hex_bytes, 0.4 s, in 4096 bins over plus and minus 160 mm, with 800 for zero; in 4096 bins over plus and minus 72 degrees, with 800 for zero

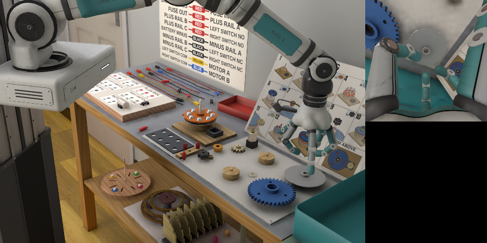R 342 594 1070, -1 100 0, 99 1 13, 37, tips 0 -27 133, 113 -37 129, 15 21 133, -15 21 133, -113 -36 129. Base. Camera 682, 0 42 91, 100 0 0

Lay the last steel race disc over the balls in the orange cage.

7E38059408027F9809C6B8007DE80A8017FA7FE7F97FA7FD7FD7FA7FD8047F3804800800800
